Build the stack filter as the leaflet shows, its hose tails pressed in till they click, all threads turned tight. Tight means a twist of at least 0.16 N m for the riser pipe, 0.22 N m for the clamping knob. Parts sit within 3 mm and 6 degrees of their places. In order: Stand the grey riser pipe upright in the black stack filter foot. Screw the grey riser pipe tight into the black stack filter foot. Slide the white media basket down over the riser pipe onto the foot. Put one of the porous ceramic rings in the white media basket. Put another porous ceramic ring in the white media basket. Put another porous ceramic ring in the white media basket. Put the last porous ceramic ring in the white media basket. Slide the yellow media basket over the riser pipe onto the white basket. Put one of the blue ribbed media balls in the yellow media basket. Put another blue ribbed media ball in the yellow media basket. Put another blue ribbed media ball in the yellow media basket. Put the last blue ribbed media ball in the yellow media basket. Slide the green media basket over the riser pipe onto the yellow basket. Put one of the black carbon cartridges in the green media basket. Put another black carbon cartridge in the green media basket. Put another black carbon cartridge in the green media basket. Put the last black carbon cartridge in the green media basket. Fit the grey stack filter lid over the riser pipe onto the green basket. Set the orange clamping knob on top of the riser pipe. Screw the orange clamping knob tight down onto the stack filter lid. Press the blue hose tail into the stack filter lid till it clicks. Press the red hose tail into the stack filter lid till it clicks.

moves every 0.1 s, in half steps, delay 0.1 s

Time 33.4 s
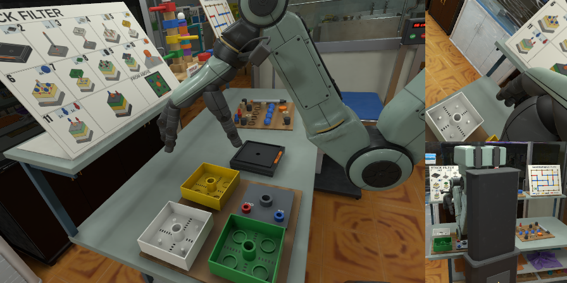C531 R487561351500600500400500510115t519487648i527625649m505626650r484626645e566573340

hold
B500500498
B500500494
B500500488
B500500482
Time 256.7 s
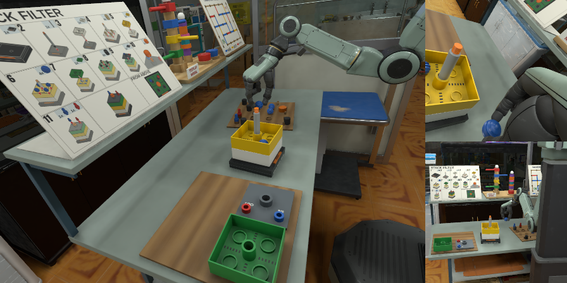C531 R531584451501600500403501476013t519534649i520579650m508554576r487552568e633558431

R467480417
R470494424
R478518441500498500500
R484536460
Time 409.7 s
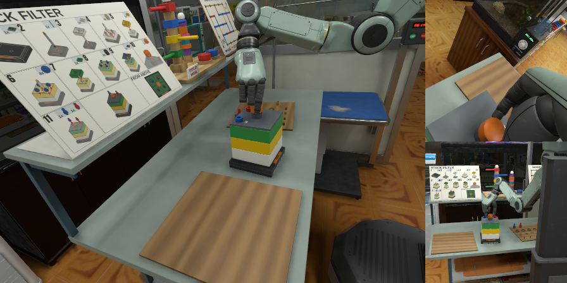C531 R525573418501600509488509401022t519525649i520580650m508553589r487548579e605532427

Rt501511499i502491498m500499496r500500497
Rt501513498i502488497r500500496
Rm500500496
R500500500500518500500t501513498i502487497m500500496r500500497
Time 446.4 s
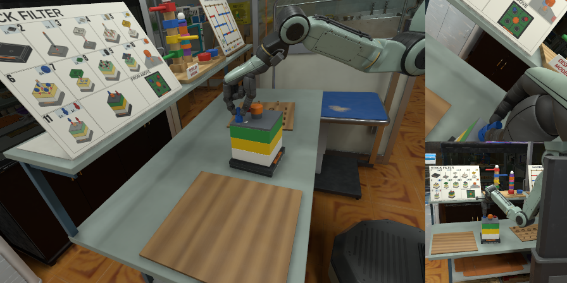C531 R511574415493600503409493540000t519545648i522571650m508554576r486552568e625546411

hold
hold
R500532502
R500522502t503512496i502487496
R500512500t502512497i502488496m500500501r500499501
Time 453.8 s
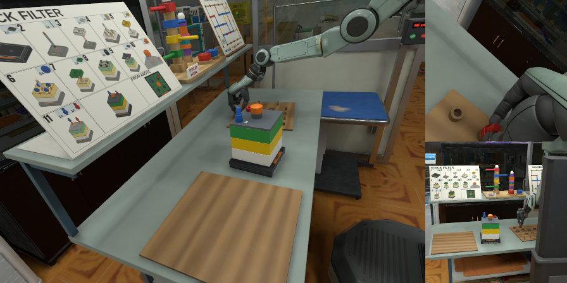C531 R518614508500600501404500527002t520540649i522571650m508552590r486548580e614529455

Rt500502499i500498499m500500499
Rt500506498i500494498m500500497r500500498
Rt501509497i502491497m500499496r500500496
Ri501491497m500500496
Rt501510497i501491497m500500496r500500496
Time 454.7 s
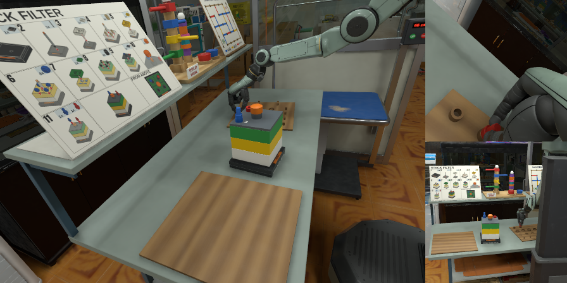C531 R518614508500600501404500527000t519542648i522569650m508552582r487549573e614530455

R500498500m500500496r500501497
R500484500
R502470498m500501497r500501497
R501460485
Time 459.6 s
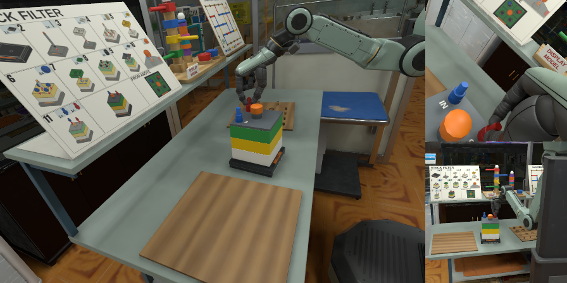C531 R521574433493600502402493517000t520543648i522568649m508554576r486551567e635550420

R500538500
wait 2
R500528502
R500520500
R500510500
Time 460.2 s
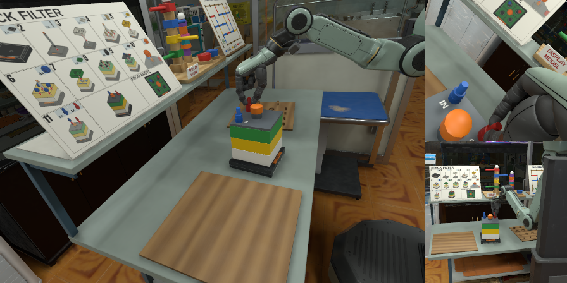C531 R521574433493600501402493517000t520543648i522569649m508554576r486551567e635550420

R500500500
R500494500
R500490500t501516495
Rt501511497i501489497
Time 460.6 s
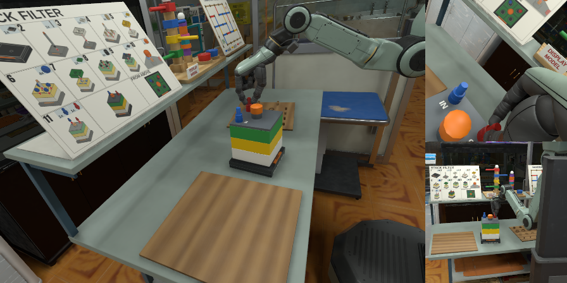C531 R521573433495600501402495517000t520542648i522569650m508554576r486551567e634550420

Rt501513496i502487496
Rt501515495i502486495
Rt502517494i503484493
hold
R502496500t501518494i502483494
R502498500t501514496i501488496
Rt500505499i500496499
Rt500499500i501500500
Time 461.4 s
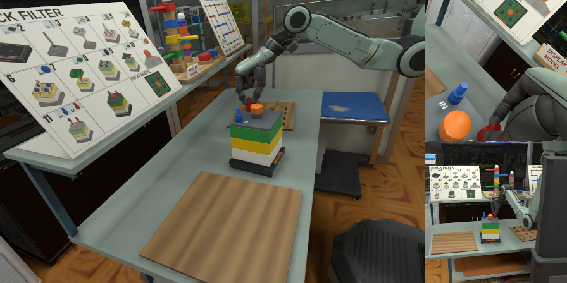C531 R521573433495600501402494517000t519542648i522569650m508554576r486551567e634550420

Ri501500500
Rt500499500i500500499
Ri500501499
Rt501497499i500503499
Rt500494500i499508500m500499503r500499503
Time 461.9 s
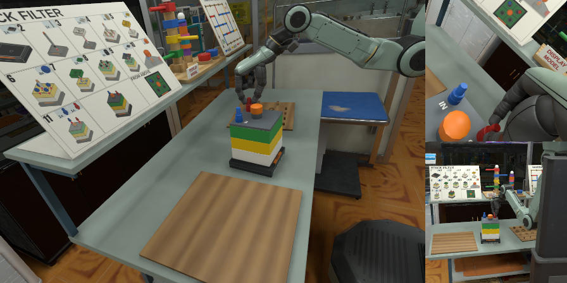C531 R521573433495600501402494517004t519540649i522571650m508554576r486551567e634550420

Rm500499504r500497507
Ri498505501m500499509r500498509
R500500500m500499505r500498507
R500486500m500500503r500500505
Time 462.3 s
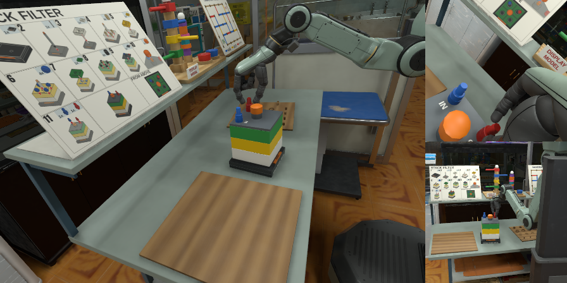C531 R521573433495600501402494517013t519534649i521579650m508553582r486549575e634550420

R500470502t500499500i499501500m500500503r500500503
R504464507t500495500i499504500m500501504r500500502
R508466517500504498500t500492500i499507500m500500503
R516474536500510498500t500489500i499510500m500500503
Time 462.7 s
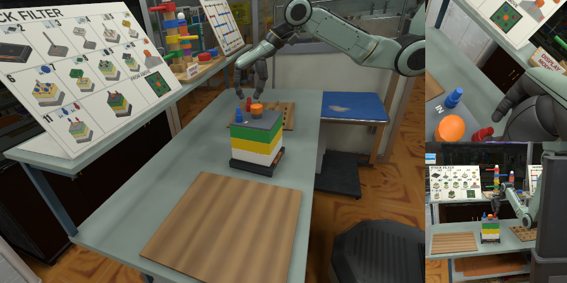C531 R522568434495600501402494517015t519533649i520580650m508553586r486548579e632549420

R524480556500514498500t500489500i499511500
R533484571499516496500t500490500i500510500m500500502
R537482578499518496500
R537482582501518496500
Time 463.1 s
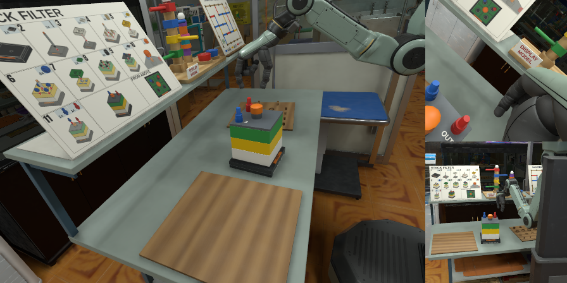C531 R528562447497600501404496528036t519519649i519594650m508553589r487548579e633549424

R535482581501518496500
R531484569499516496500
R523488554499514496500
R516492538500510498500
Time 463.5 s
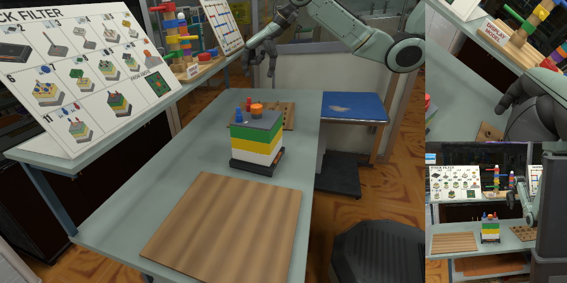C531 R535559462499600501408499539038t519517649i520596650m508553589r487548579e633548428

R509494523
R504496509502502498500
hold
R500500498
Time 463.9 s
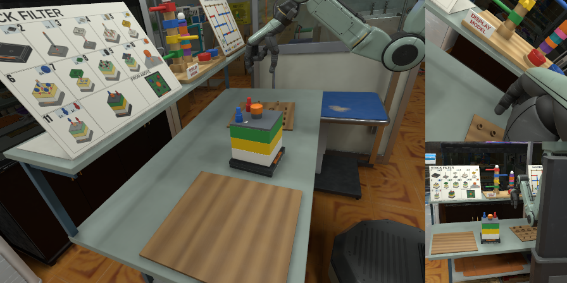C531 R537557467500600501410500544038t519517649i520596650m508553589r487548579e633548430

hold
hold
hold
hold
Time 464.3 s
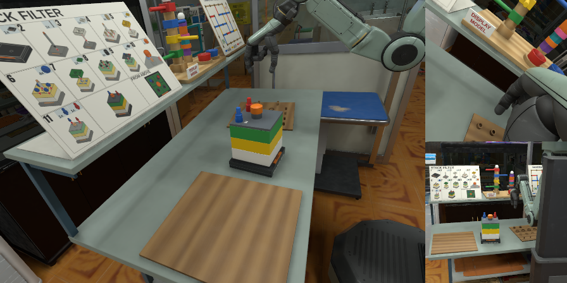C531 R537557467500600501410500544038t519517649i520596650m508553589r487548579e632548430

hold
hold
hold
hold
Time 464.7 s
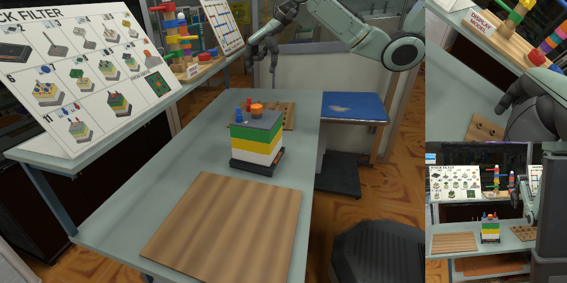C531 R537557467500600501410500544038t519517649i520596650m508553589r487548579e632548430

hold
hold
hold
hold
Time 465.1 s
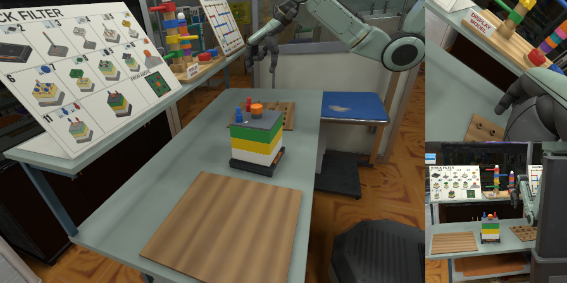C531 R537557467500600501410500544038t519517649i520596650m508553589r487548579e632548430

done
